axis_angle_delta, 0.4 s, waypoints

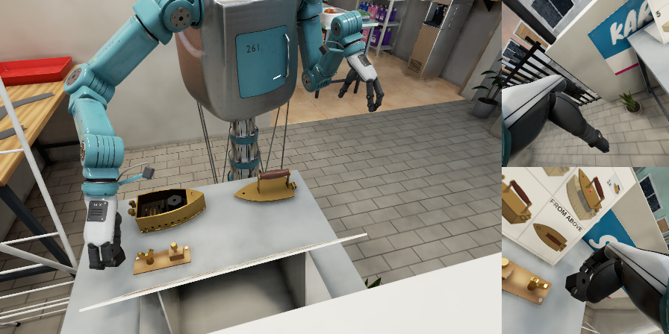R 343 -601 109, -7 -12 -99, 84 -55 1, 33, tips 15 20 124, 21 69 125, 4 68 126. L 368 180 241, 0 0 -100, -100 0 0, 96, tips 15 12 123, 21 -106 124, 4 -106 125. Base. Camera 779 -547 618, -61 46 -65, 60 80 -1

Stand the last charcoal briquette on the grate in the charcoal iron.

right position: -12.1 11.3 0.8; rotation: 0.02 0.03 -1.00 16.4; gripper: 1.9; thumb: 0.1 1.2 -0.3; index: 0.0 -0.6 -0.1; middle: 0.0 -0.5 -0.2
left position: 0.0 0.0 0.0
base: 0.0 0.0 0.0
